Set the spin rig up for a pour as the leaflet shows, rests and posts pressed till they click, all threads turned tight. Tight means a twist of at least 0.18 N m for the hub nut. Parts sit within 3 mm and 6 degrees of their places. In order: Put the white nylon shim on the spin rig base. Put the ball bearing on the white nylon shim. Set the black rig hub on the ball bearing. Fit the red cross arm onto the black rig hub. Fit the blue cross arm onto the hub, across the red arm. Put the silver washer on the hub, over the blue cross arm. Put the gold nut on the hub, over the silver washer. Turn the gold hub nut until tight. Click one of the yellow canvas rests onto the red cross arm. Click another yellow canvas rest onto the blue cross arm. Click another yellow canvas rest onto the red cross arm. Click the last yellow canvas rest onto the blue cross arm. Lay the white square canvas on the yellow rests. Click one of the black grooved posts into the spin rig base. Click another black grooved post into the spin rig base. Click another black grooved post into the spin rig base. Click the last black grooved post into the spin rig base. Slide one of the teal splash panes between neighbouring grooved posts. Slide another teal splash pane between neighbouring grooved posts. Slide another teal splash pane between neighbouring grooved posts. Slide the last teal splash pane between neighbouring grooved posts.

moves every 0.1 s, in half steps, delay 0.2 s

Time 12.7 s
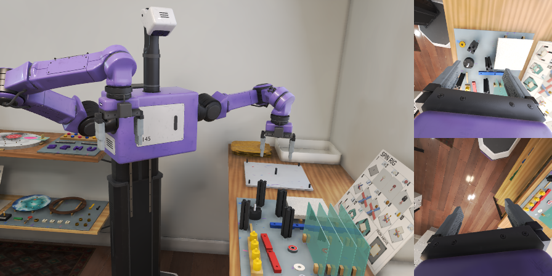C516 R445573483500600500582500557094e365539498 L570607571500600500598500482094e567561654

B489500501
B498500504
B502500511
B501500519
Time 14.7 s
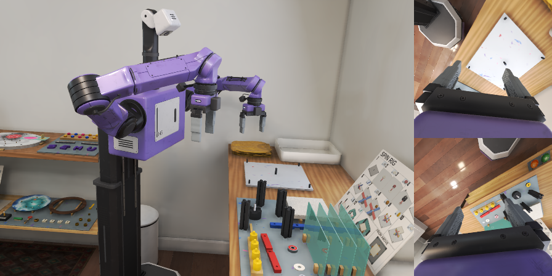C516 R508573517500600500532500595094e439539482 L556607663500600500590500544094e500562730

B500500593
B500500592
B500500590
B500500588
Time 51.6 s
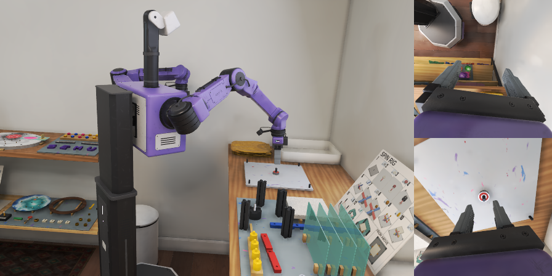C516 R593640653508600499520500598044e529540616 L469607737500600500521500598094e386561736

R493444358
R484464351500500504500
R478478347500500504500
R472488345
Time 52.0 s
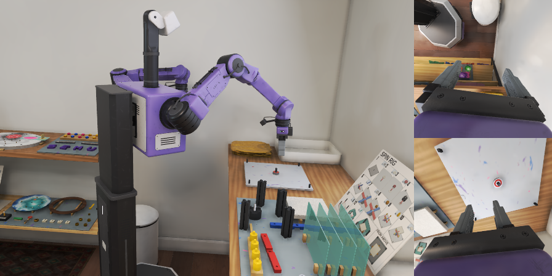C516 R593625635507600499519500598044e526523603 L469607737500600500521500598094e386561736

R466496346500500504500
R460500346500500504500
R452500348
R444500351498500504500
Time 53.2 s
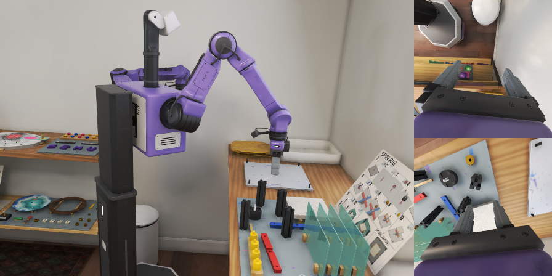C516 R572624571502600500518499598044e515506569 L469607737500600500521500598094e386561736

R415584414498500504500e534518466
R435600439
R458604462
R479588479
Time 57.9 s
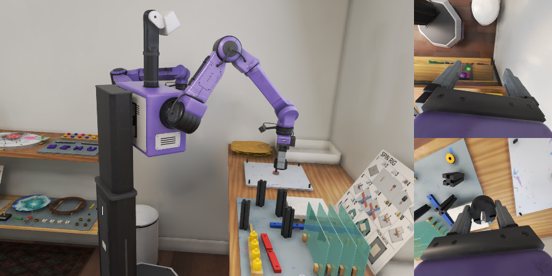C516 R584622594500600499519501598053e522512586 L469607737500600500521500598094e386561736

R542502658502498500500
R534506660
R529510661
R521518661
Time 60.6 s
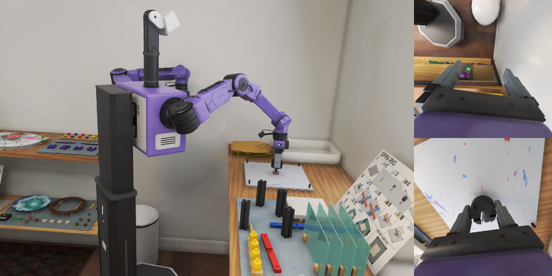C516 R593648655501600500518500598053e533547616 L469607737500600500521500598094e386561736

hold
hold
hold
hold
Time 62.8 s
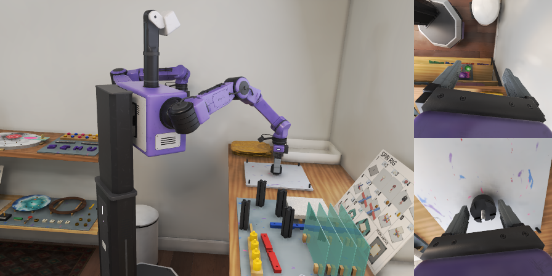C516 R593650655501600500518500598066e534549616 L469607737500600500521500598094e386561736

R487378439500514502500
R479396405500520502500
R474418379500526502500
R471442359498530502500e457410448
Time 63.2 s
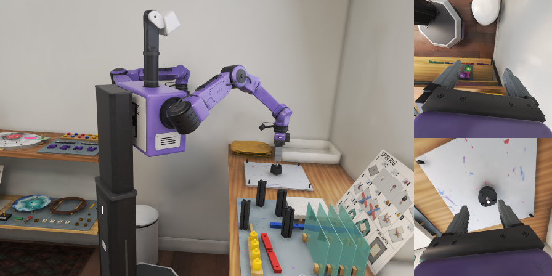C516 R592633648501600500523499597066e529534612 L469607737500600500521500598094e386561736

R468462349498534502500e459422446
R468476343498534502500e465434446
R466488342500534502500
R466494342500534502500
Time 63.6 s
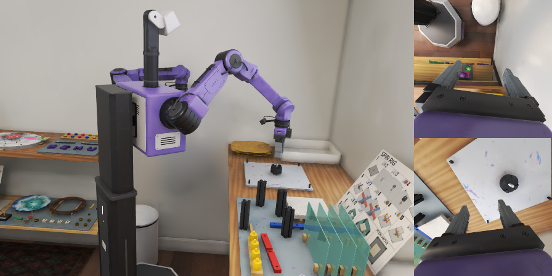C516 R588625630501600500536500593066e524524605 L469607737500600500521500598094e386561736

R466498342500534502500
R466500342498536500500
R466502342498536500500
R466502344498536500500
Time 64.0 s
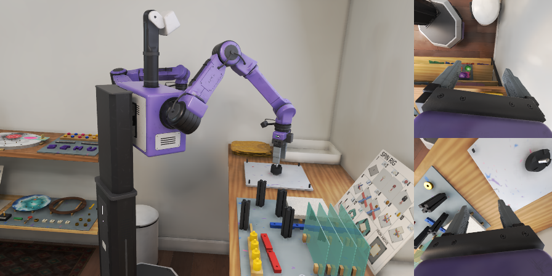C516 R583624603501600501554499584066e520514594 L469607737500600500521500598094e386561736

R466502342498534502500
R468500343500534502500
R468500341500534502500
R466500342500534500500
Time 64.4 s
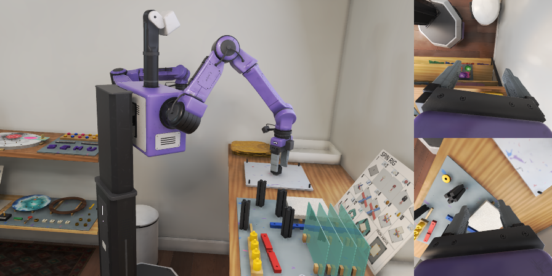C516 R579624582501600500567500575066e519511587 L469607737500600500521500598094e386561736

R466500342498534500500
R466502344498534500500
R468500343498534500500
R468502341498536500500
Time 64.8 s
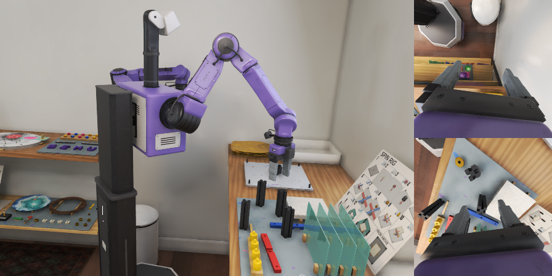C516 R574624556500600501580499560066e519508574 L469607737500600500521500598094e386561736

R468500341498536500500e515510447
R466502340498536502500e524516453
R468500341498534500500e530522460
R468502341498534500500e536528454
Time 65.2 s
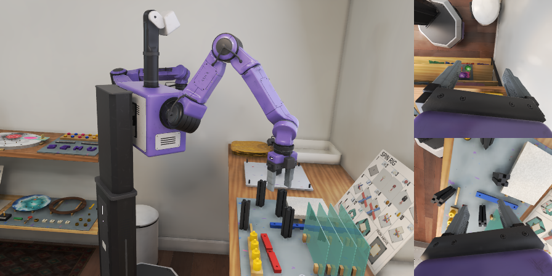C516 R570625535500600501589499546066e520509566 L469607737500600500521500598094e386561736

R468506341498534500500
R468514341498534500500
R468526343498534500500e540548426
R468544349498532500500e544560420
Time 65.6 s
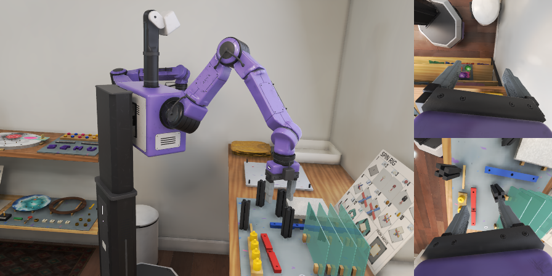C516 R565625509500600501596499528066e526513556 L469607737500600500521500598094e386561736

R471560359498530500500
R478578387498524500500
R483586415498518500500
R489578448
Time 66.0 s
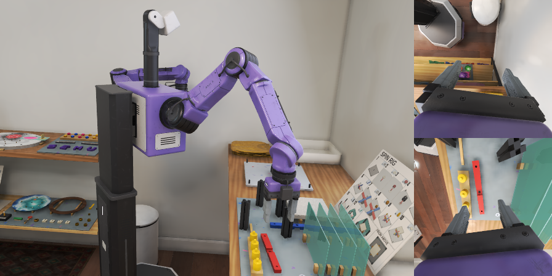C516 R561633488500600501599500512066e532523543 L469607737500600500521500598094e386561736

R495562472
R497538488
hold
hold
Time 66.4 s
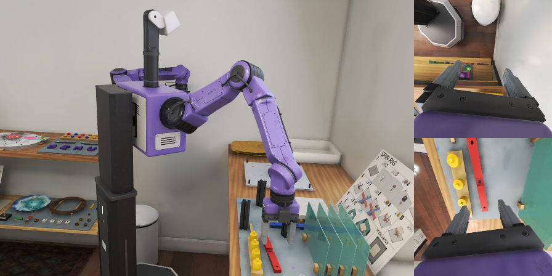C516 R560643481500600501600500508066e534529536 L469607737500600500521500598094e386561736

hold
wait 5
R502498500
hold
hold
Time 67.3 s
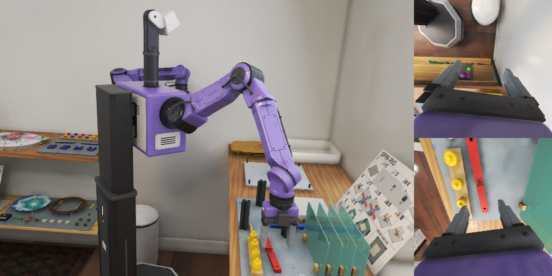C516 R560644481500600500600500508066e534531535 L469607737500600500521500598094e386561736

hold
hold
R500512500500502500468
R500528502
R498552502
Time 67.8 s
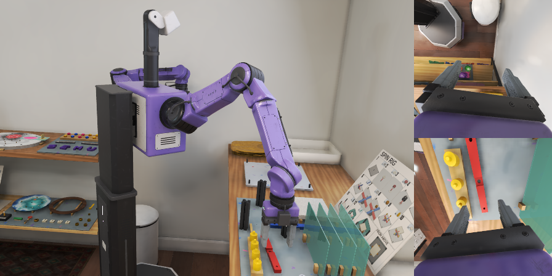C516 R560644481500600500600500508064e535531535 L469607737500600500521500598094e386561736

R498568502
R498568500
R500560500
R500546500498500500500
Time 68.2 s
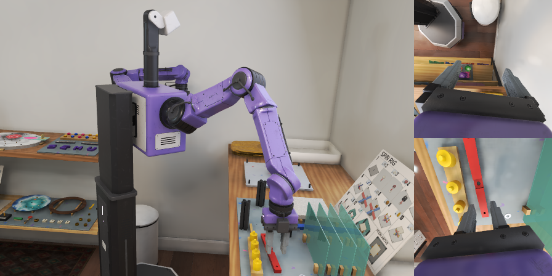C516 R560653481500600500600500507034e536536532 L469607737500600500521500598094e386561736

R500532500
hold
R500510500
hold
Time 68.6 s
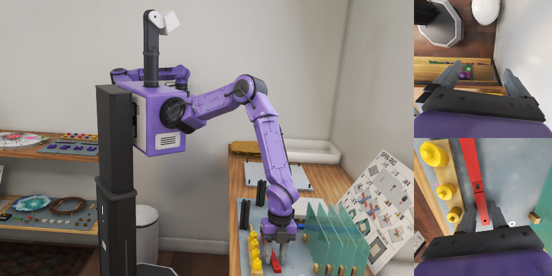C516 R560659481500600500600500507034e537539530 L469607737500600500521500598094e386561736

hold
hold
hold
R500498500500500500466
hold
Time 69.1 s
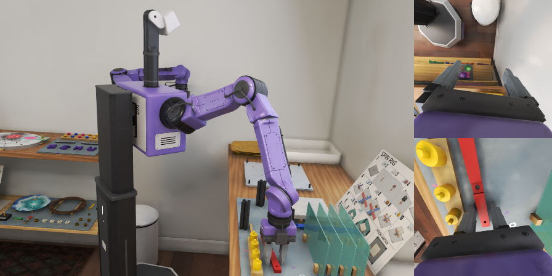C516 R560660481500600499600500507034e537540530 L469607737500600500521500598094e386561736

hold
hold
R500492500
R500476500
R500446502
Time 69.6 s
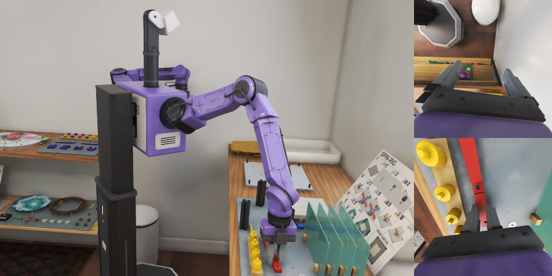C516 R560659481500600499600500507019e537540530 L469607737500600500521500598094e386561736

R498410502
R500378504
R500360506500498500500
R503366524502490500500
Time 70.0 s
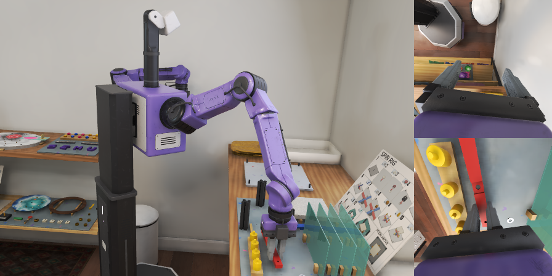C516 R560651481500600499600500507019e536533534 L469607737500600500521500598094e386561736

R509384552502476500500
R514414579502462502500
R519442601500452502500
R522466613500448502500
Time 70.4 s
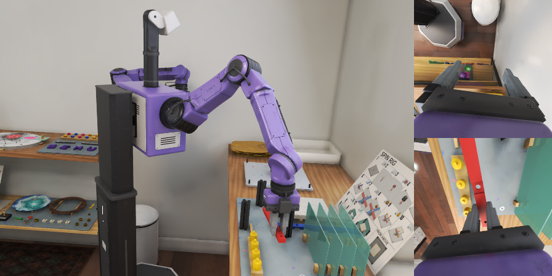C516 R561632485501600499599499513019e531521544 L469607737500600500521500598094e386561736

R524482619500446502500
R524492619502444502500
R524498619502444500500
R524500619502444500500
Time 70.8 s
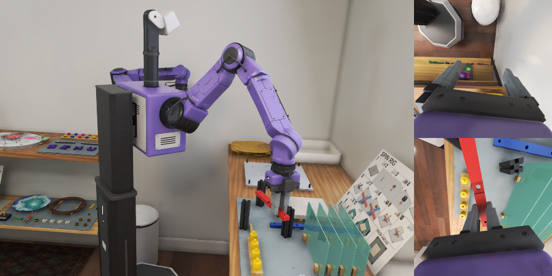C516 R564626502500600499592500538019e527515555 L469607737500600500521500598094e386561736

R524500619500444500500
R522500619500446500500
R522500619500446500500
R522500619502446500500
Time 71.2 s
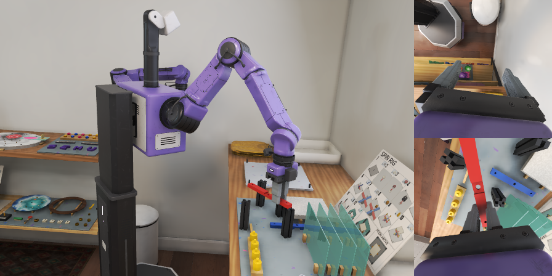C516 R567626519500600499577500563019e524511562 L469607737500600500521500598094e386561736

R524500619502444500500
R524500619502444502500
R524500619500444500500
R522500617500446500500
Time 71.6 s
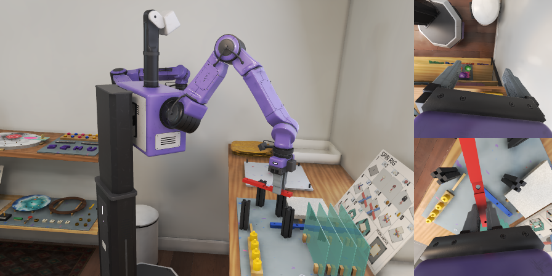C516 R570626538500600499556500583019e521509569 L469607737500600500521500598094e386561736

R522500619500446500500
R522500617502446500500
R524500619502444502500
R524500619502444502500e500506538
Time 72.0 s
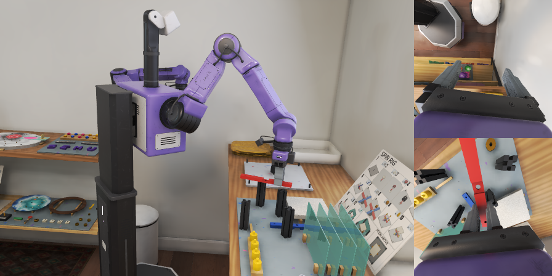C516 R573626553500600499534501594019e520509574 L469607737500600500521500598094e386561736

R524500619502444500500
R524500619502446500500
R522500619500446500500
R524500617500446500500
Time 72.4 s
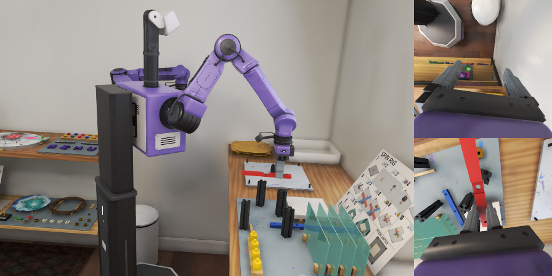C516 R577626571500600499505501600019e520510580 L469607737500600500521500598094e386561736

R524500617500444500500
R524502617502444500500
R524500619502444500500
R524500619502446500500
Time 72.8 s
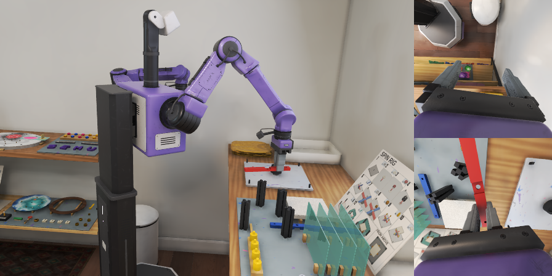C516 R581626591500600499473501596019e522512587 L469607737500600500521500598094e386561736

R524500619502446500500
R522500619500446500500
R522500619500444500500
R522500619500444500500
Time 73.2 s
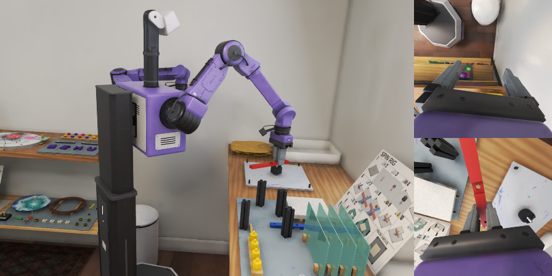C516 R584626607500600499450501586019e524515590 L469607737500600500521500598094e386561736

R524500619502444500500
R524502619502446500500
R524504617502446500500
R524508617500446500500
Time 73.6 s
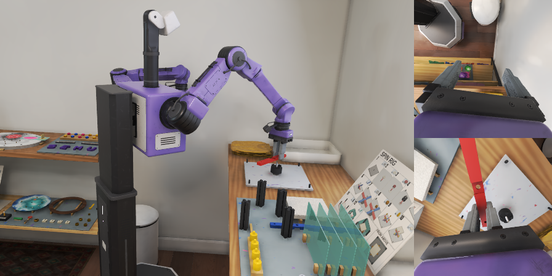C516 R587626627500600499424501566019e528522597 L469607737500600500521500598094e386561736

R522510617500446500500
R522516619502446500500
R522522619502446500500
R522530611502448500500
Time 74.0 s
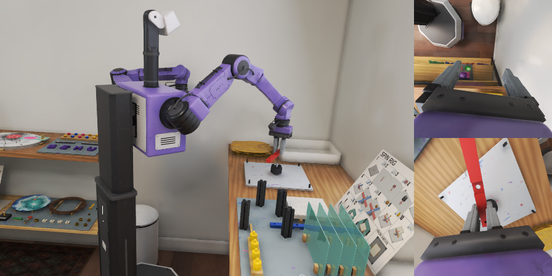C516 R590627642500600499411500545019e532528602 L469607737500600500521500598094e386561736

R521542601502452500500
R516548579502462498500
R511546554502474498500
R506536530
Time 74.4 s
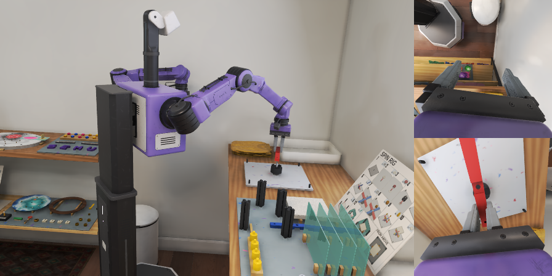C516 R593631660499600499402500519019e536542609 L469607737500600500521500598094e386561736

R503522512
hold
hold
hold
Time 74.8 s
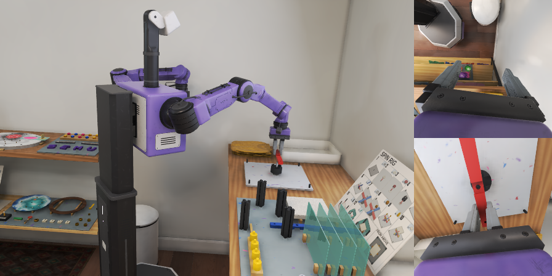C516 R594637667500600500400500508019e538551613 L469607737500600500521500598094e386561736

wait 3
R496508500
R494518500500502502500
R494524500
R496526500
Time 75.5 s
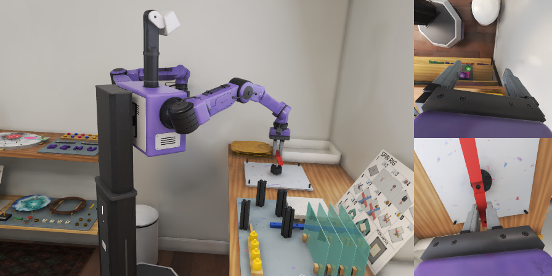C516 R595638667500600500400500507019e538552613 L469607737500600500521500598094e386561736

R498522500
R500520498
R500518498
R500516498
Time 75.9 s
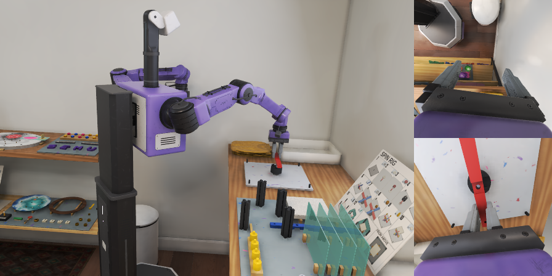C516 R594642667499600500400499508019e538554614 L469607737500600500521500598094e386561736

hold
hold
hold
hold
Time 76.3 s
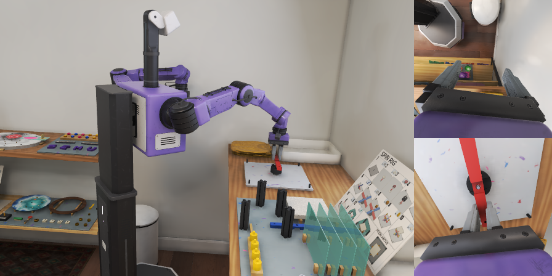C516 R594644667499600500400499508019e538555614 L469607737500600500521500598094e386561736

hold
hold
hold
R498500500
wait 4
R498506500500500508500
R498510500501500514500
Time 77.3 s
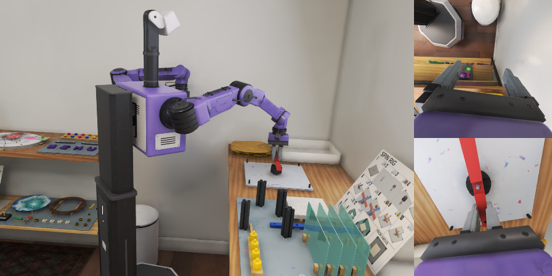C516 R594644667499600500400499508019e538555614 L469607737500600500521500598094e386561736

R498516500501500518500
R498516500501500516500
R498516500501500512500
R498512498
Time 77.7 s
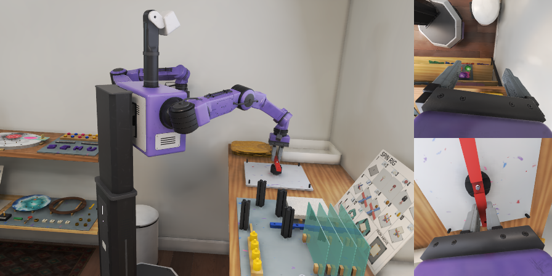C516 R593646667492600500401492508019e540561613 L469607737500600500521500598094e386561736

R500508500
R502506498
R504504500
R506504500
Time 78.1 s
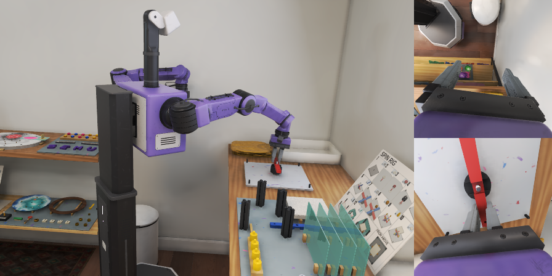C516 R593647667489599500401489508019e541565613 L469607737500600500521500598094e386561736

R506504500500500496500
R504504500500500492500
R502504500499500486500
R502504498499500482500
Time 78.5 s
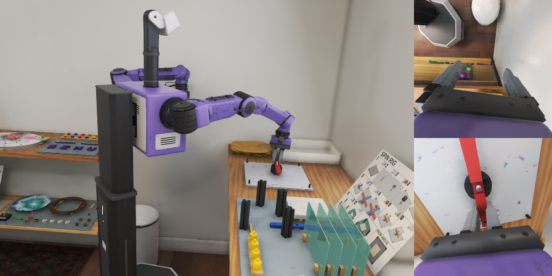C516 R594648667489599500401489508019e541566613 L469607737500600500521500598094e386561736

R500506498499500484500
R498504498499500488500
R496504498500498492500
R496504500500496496500
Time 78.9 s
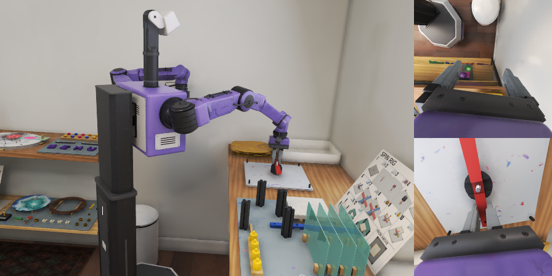C516 R594649667498600500400498509019e540560614 L469607737500600500521500598094e386561736

hold
hold
hold
R500502500500500502500
